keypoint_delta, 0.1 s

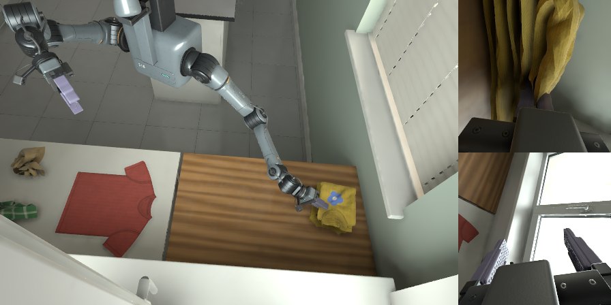R -416 677 584, 57 47 -67, 31 -88 -35, 93. L 503 1272 523, 86 38 -34, 36 -92 -14, 9. Base. Camera 2093, 4 84 53, 100 -5 0

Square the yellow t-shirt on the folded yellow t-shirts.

R500500500 L498503500499505502502497501
